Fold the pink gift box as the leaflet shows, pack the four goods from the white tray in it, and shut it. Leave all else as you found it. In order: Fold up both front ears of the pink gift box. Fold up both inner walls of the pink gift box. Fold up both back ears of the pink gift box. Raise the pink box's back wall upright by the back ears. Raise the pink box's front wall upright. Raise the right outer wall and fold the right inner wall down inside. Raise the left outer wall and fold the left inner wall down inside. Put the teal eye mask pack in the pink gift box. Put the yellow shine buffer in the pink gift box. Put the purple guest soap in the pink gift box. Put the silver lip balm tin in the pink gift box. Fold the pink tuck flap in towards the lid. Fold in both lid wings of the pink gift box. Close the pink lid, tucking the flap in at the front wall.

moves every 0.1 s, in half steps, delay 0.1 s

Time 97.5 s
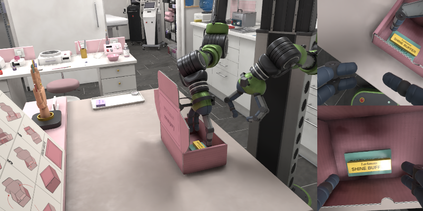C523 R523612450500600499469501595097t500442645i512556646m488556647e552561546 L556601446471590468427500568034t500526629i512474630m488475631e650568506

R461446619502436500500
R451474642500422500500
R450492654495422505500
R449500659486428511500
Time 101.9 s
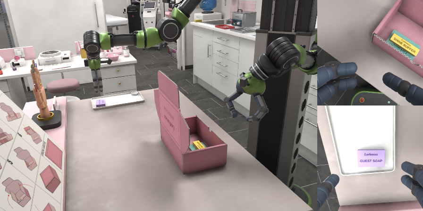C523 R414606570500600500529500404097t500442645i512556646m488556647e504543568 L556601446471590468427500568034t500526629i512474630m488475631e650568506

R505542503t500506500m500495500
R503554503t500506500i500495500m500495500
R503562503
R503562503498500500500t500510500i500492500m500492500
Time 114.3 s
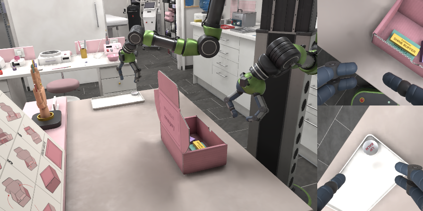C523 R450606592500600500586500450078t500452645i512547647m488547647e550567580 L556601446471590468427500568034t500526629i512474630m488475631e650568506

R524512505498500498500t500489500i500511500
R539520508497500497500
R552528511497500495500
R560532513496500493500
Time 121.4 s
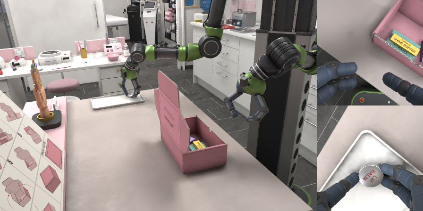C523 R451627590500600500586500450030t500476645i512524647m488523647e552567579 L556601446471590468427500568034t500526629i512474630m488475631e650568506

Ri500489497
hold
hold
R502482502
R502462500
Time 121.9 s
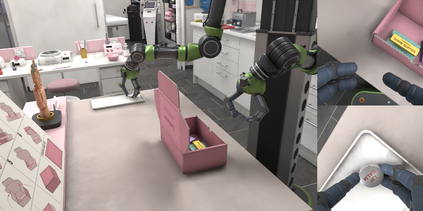C523 R451627590500600500586500450030t500476645i512524646m488523647e552567579 L556601446471590468427500568034t500526629i512474630m488475631e650568506

R507432494500498500500
R516418480500496500500
R543426445500488500500
R570448409500482500500
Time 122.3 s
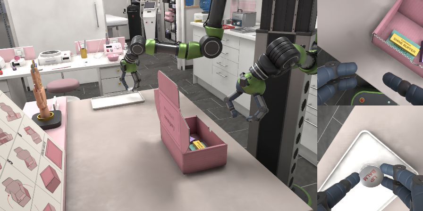C523 R453614586500600500588500452030t500476645i512524647m488523647e555567579 L556600446471590468427501568034t500526629i512474630m488475631e650568506

R589470384500476500500
R596480376500474500500
R597484374498474498500
R597486374498474498500
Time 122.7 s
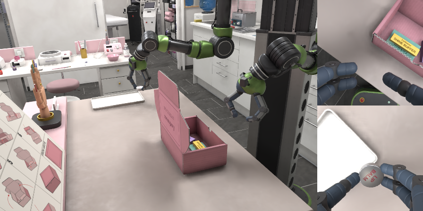C523 R469610565500600500594501466030t500476645i512524647m488523647e569568579 L556601446471590468427500568034t500526629i512474630m488475631e650568506

R595488375498474498500
R595490375500474498500
R595488373500474500500
R597488372498474498500
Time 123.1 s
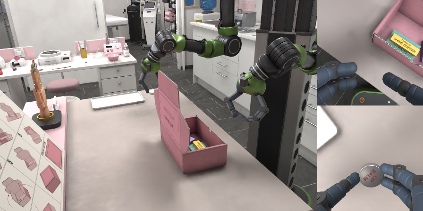C523 R484608545500600501598500479030t500476645i512524647m488523647e574568583 L556601446471590468427500568034t500526629i512474630m488475631e650568506

R597488372498474498500
R597488372498474498500
R594488371498474498500
R588490368498474498500
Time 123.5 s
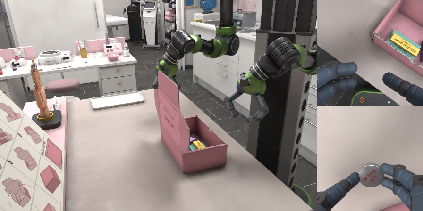C523 R500606522499600501600501495030t500476645i512524647m488523647e573567586 L556601446471590468427500568034t500526629i512474630m488475631e650568506

R567492360498474498500
R545494351498474498500
R525496343500474498500
R510498342500474498500
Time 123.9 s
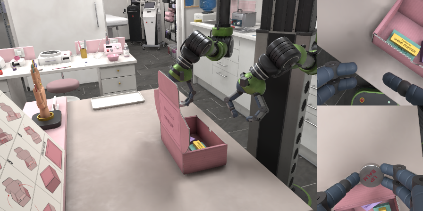C523 R512605494500600500599500513030t500476645i512524646m488523647e564568573 L556601446471590468427500568034t500526629i512474630m488475631e650568506

R503498358498476500500
R502496381498480500500
R502496409498484500500
R502496434498488498500
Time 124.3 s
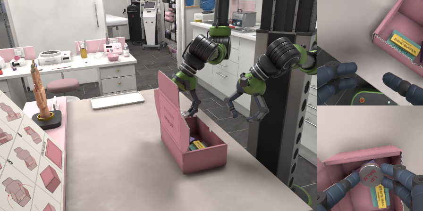C523 R512604471500600501597500526030t500476645i512524646m488523647e558565555 L556601446471590468427500568034t500526629i512474630m488475631e650568506

R500498463
hold
hold
hold
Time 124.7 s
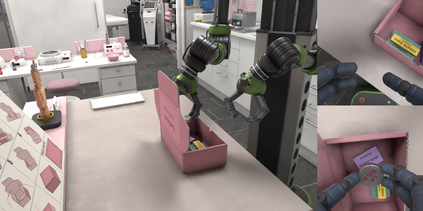C523 R512604466501600500596499529030t500476645i512524646m488523647e557563551 L556601446471590468427500568034t500526629i512474630m488475631e650568506

R501510504
R501522504500500502500
R499540504
R498550502
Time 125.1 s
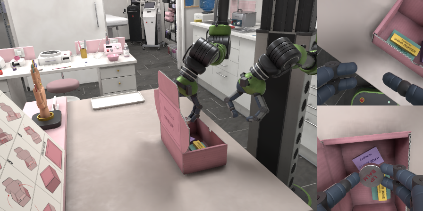C523 R512607466500600500596500529030t500476645i512524646m488523647e557563552 L556601446471590468427500568034t500526629i512474630m488475631e650568506

R500558502
R500560502
R502554502
R500546502
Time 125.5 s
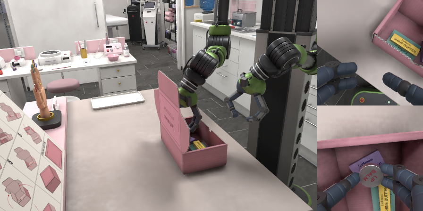C523 R512619466500600500596500529030t500476645i512524646m488523647e558564553 L556601446471590468427500568034t500526629i512474630m488475631e650568506

R500534502
R500524502
hold
R500504502
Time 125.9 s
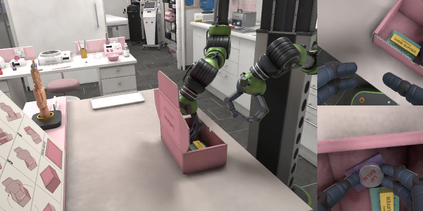C523 R512624466500600500596500529030t500476645i512524646m488523647e558564553 L556601446471590468427500568034t500526629i512474630m488475631e650568506

hold
Rt500512497m500489497
hold
Rt500509498i500491498m500492498
Rt500503499i500497499m500497499
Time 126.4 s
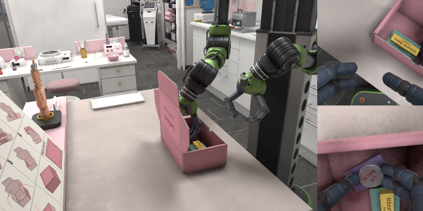C523 R512624466500600500596500529030t500476645i512524646m488523647e558564553 L556601446471590468427500568034t500526629i512474630m488475631e650568506

Rt500499500i500501500m500501500
Rt500498500i500502500m500502500
Rt500498500i500504500m500504500
Rt500497500i500505500m500505500
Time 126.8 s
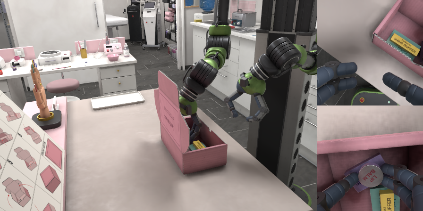C523 R512624466500600500596500529035t500473645i512526647m488525647e558564553 L556601446471590468427500568034t500526629i512474630m488475631e650568506

Rt500497499
Ri500503500m500504500
R502496502t500499500i500502500
R502478502
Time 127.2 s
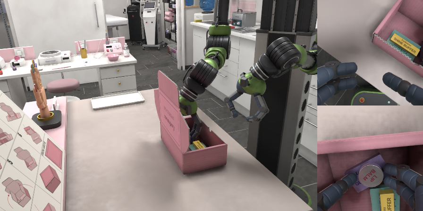C523 R512624466500600500596500529042t500471645i512529646m488529646e558564553 L556601446471590468427500568034t500526629i512474630m488475631e650568506

R502454502
R500422502t500499500i500499500m500499500
R503398503m500499500
R513388512
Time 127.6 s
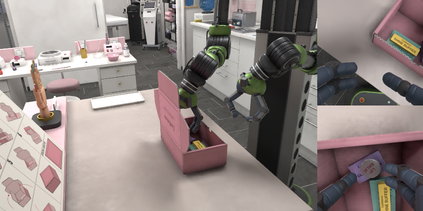C523 R512612466500600500596500529043t500470645i512529646m488530646e558564553 L556601446471590468427500568034t500526629i512474630m488475631e650568506

R525390519498502498500
R534408525489514494500
R537428527475530489500
R529450520464546485500
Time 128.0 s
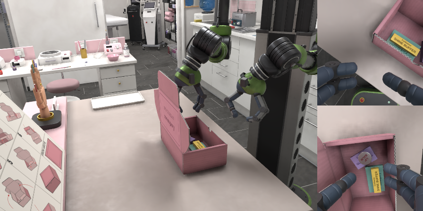C523 R516596469501600495597500524043t500470645i512529646m488529646e558564554 L556601446471590469427500568034t500526629i512474630m488475631e650568506

R520464514459554482500
R512474508456558479500
R511476504456560477500
R511476504458560477500
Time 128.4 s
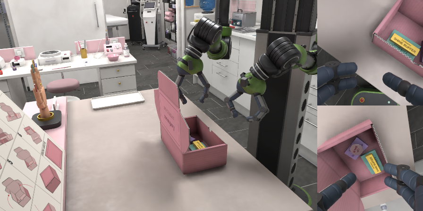C523 R520589471506594465599489488043t500470645i512529646m488529646e561567564 L556601446471590468427500568034t500526629i512474630m488475631e650568506

R511474504458560477500
R513476505460560476500
R513474505460562476500
R515474503459562474500
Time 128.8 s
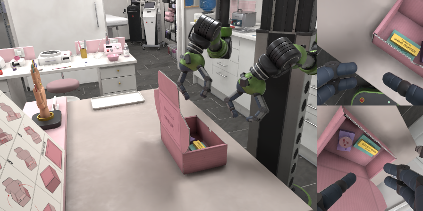C523 R522585470502583444588471462043t500470645i512529646m488529646e563567569 L556601446471590468427500568034t500526629i512474630m488475631e650568506

R515474503461562474500
R516472500461562474500
R516472500463562473500
R516472500463562471500
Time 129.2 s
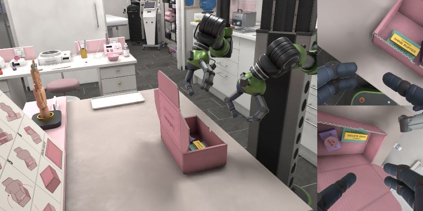C523 R524580470489567427562447442043t500470645i512529646m488529646e565568575 L556601446471590468427500568034t500526629i512474630m488475631e650568506

R517470502463562471500
R518470500465562471500
R518470500466564469500
R518468498466564469500
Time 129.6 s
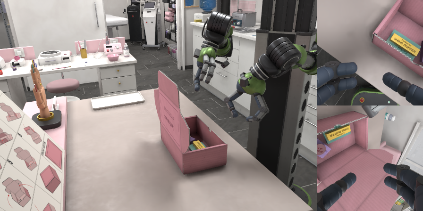C523 R527574470467552421522423440043t500470645i512529646m488529646e567568579 L556601446471590468427500568034t500526629i512474630m488475631e650568506

R518468498468564468500
R518468498468564468500
R516470498470562468500
R514474499476552473500
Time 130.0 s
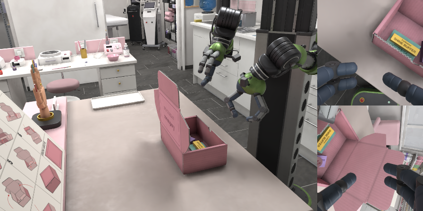C523 R530569469447546429485412455043t500470645i512529646m488529646e566568577 L556601446471590468427500568034t500526629i512474630m488475631e650568506

R512478499481540480500
R506488501489524488500
hold
R500498502
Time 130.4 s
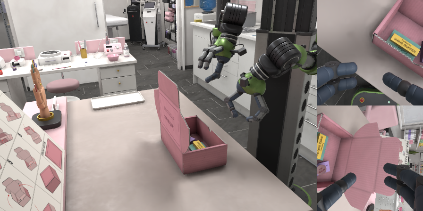C523 R531566469439546436469411466043t500470645i512529646m488529646e566568574 L556601446471590468427500568034t500526629i512474630m488475631e650568506

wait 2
Rt500497501i500503501m500502501
Rt500487504i500513503m500513503
Rt500474504i500526503m500526503
Rt500467501i500538500m500538500
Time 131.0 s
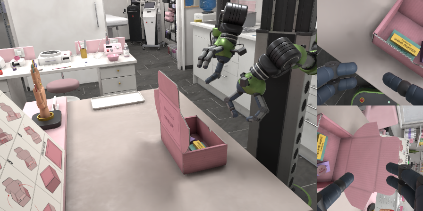C523 R531566469439546436469411467058t500462648i512537649m488537649e566568574 L556601446471590468427500568034t500526629i512474630m488475631e650568506

Rt500470498i500529498m500529498
Rt500480496i500520496m500520496
Rt500489497
hold
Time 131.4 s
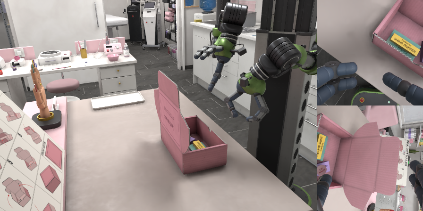C523 R531566469439546436469411467126t500427646i512572647m488572647e566568574 L556601446471590468427500568034t500526629i512474630m488475631e650568506

hold
B501503497
B503511488
B506522475
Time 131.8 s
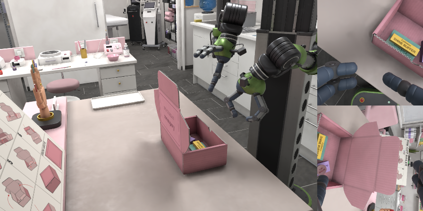C523 R530566470438546436468411467126t500424645i512574646m488574646e567568573 L555600446471590469428501569034t500526629i512474630m488475631e650568504

B510534463
B513544453
B516552445
B518557438
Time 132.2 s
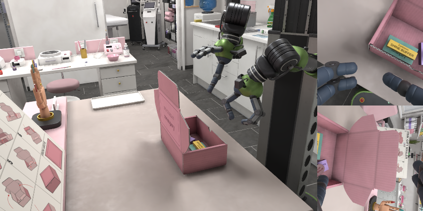C523 R529566466431546444465411471126t500424645i512574646m488574646e576568566 L551600441467590472436501577034t500526629i512474630m488475631e651568490

B519559435
B519559434
B519556437
B517552442
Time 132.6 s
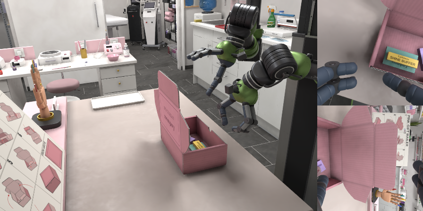C523 R525566461420546461459411479126t500424645i512574646m488574646e594568547 L540601431462590480454500589034t500526629i512474630m488475631e649568454

B515546449
B511538459
B508527470
B504515483
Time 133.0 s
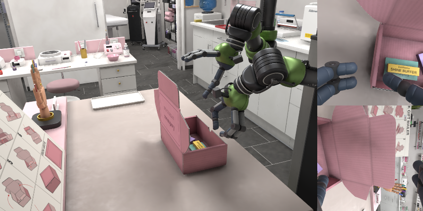C523 R521566458416546471457411484126t500424645i512574646m488574646e600568537 L534601426460591485466500594034t500526629i512474630m488475631e645568438

hold
hold
hold
hold
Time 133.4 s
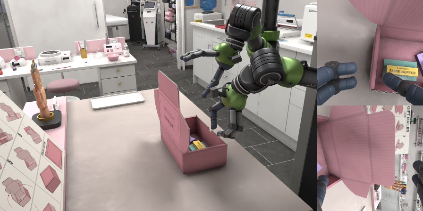C523 R521566459416546472457411485126t500424645i512574646m488574646e602568534 L532600427460590486467501595034t500526629i512474630m488475631e643568435

hold
hold
hold
R503498503
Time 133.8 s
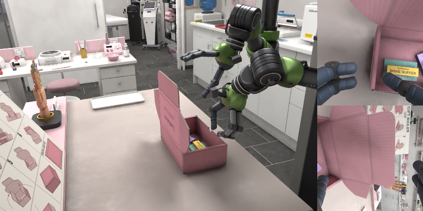C523 R521566458416546472457411485126t500424645i512574646m488574646e602568534 L532601426460590486467500594034t500526629i512474630m488475631e643568435

hold
hold
hold
hold
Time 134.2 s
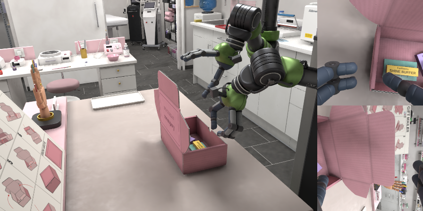C523 R521566459416546472457411485126t500424645i512574646m488574646e602568534 L533600427460590486467500595034t500526629i512474630m488475631e643568434

R502496500 L502496500
R502484502e500486500 L502484502e500486500
R502466502e500468500 L502466502e500468500
R502450502e500454498 L500450502e498454500
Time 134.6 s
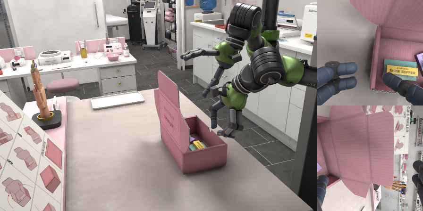C523 R521563459416546472457411485126t500424645i512574646m488574646e602566534 L533598426460590486467500595034t500526629i512474630m488475631e643566434

R502444502e498450498 L502444502e498450500
R502450502e500450500 L502448502e498450500
R502464502e500458502 L502462500e500458500
Re503476503
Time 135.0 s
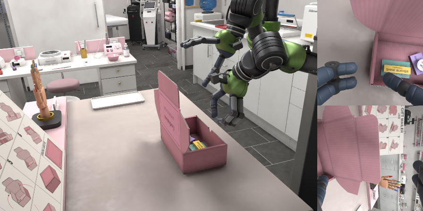C523 R521555459416546472457411485126t500424645i512574646m488574646e602557534 L533589427460590486467500595034t500526629i512474630m488475631e643557434

hold
R500498502
hold
hold
hold
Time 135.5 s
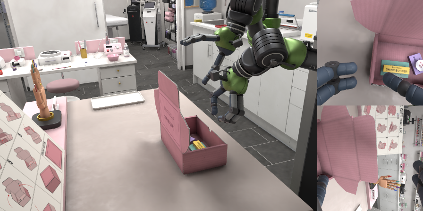C523 R521554459416546472457411485126t500424645i512574646m488574646e602556534 L533589426460590486467500595034t500526629i512474630m488475631e643556435

R500500500t500507500i500493500m500493500 L498506502
R496504499t500512500i500488500m500488500 L495516503502502502500
R489510498t500512500i500488500m500488500 L490530502504504501500
R485512497500502500500t500511500i500489500m500489500 L486538503504504501500
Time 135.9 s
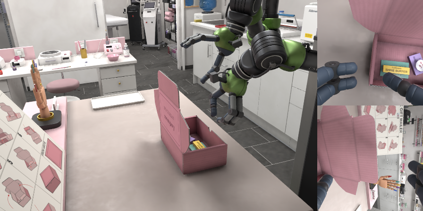C523 R520555458416546472457411485110t500435646i512563647m488563647e602556534 L532591427459590487468499595034t500526629i512474630m488475631e643556434

R483514498t500511500i500489500m500489500 L484544503504504501500
R483514498t500511500i500489500m500488500 L482546504504506501500
R483516498t500511500i500489500m500489500 L484546502505506503500
R483516498t500511498i500489496m500488496 L484546502505506503500
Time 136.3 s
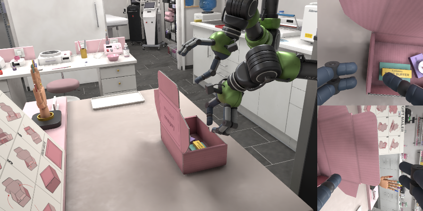C523 R517558458415546473456411486084t500448646i512550647m488549647e601556533 L528600427458591491471496596034t500526629i512474630m488475631e640556434

R483516498500502500500t500511494i500488492m500488491 L486546503505504503500
R483514498t500512488i500487486m500487485 L486546503504504501500
R483514498t500512486i500489488m500490488 L488546503504504501500
R483514498t500505499i500498500m500498500 L490548502
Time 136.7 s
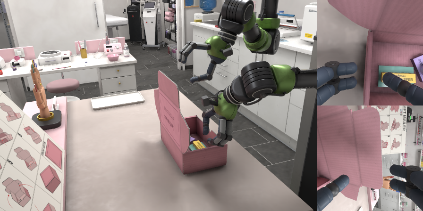C523 R513561457415546474456411486052t500464635i512533634m488532633e600556532 L525608427457590495474493596034t500526629i512474630m488475631e638556433

R483514498t500501497i500499497m500499498 L495548503502502502500
R483516498500502500500t500502499i500499499m500499499 L498548502
R483514498t500511494i500492495m500492495 L502548502
R485514497t500501496i500499498m500499498 L502548502
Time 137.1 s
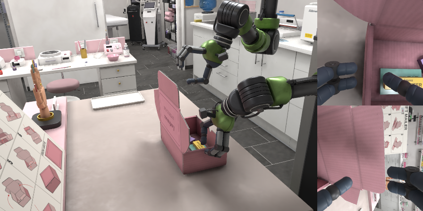C523 R510564456415546474456411486044t500469632i512530632m488530632e599556531 L524617428457590496475492596034t500526629i512474630m488475631e636556433

R487512499t500502498i500498498m500498498 L502540500
R490510500t500497499i500502500m500502500 L502530500
Rm500502500 L502516502
Ri500502500
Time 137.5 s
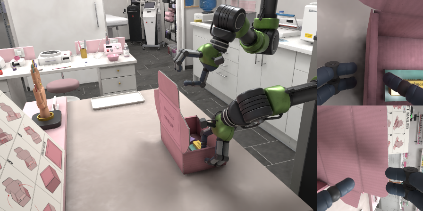C523 R507566456415546474456411486043t500469630i512530631m488529631e598555530 L525623427457590496475492596034t500526629i512474630m488475631e635556433

L500500502
hold
hold
R496500499 Lt500496501i500504501m500504500
R487500497 Lm500505500
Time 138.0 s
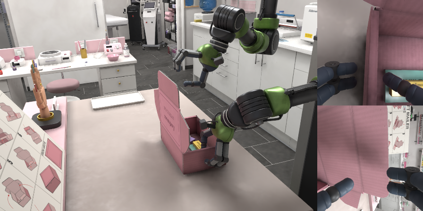C523 R507566456415546474456411486045t500469630i512531631m488530631e598555530 L524624428457590496475492596033t500525629i512475630m488475631e635556433

R478500495 Lt500495500i500505500m500505500
R472500492 Lt500495500i500505500m500505500
R469500490 Lt500495500i500505500m500505500
R467498491 Lt500495500i500505500m500505500
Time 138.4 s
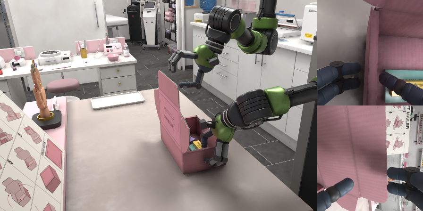C523 R502566454415546474456411486045t500469630i512531631m488530631e595555527 L524624428457590496475492596021t500519630i512481631m488482631e635556433

R467498491 Lt500495500i500505500m500505500
R467500491 Lt500495500i500505500m500505500
R470508492498502500500 Lt500495500i500505500m500505500
R476516495498502502500 L502500502t500495500i500505500m500505500
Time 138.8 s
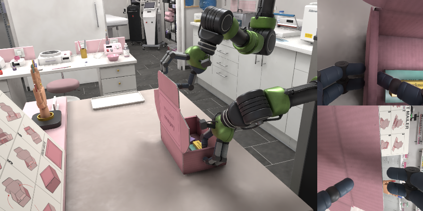C523 R496567453415546475456411487045t500469630i512531631m488530631e591554524 L524624428457590496475492596009t500513630i512486631m488487631e635556433

R487524497 L502502502t500497500i500505500m500500499
R496530499499500504500 L502504502t500497498i500502498m500502498
R500528502 L502506502t500493494i500505496m500506496
R503524503499500504500 L502506502t500488491i500509494m500510495
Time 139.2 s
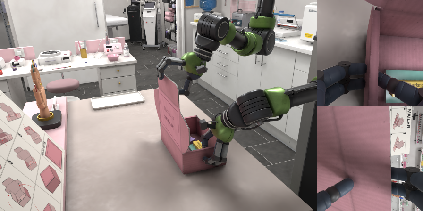C523 R494572452414544475458410487045t500469630i512531631m488530631e592554525 L524624428457590496475492596006t500511629i512488630m488488630e635556433

R503514512496500511500
R502508518494500518500 Lm500510496
R504502518492498528500
R507500513490500537500
